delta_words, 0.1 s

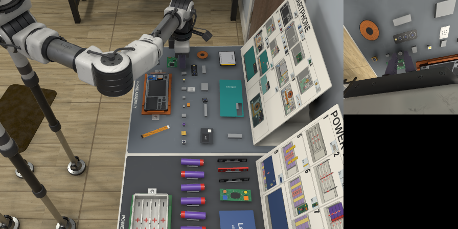R 3 914 942, 0 100 -1, -2 -1 -100, 19. Base. Camera 936, -3 79 61, 100 4 0

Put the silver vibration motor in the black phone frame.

R down 2 close 10 B500500500
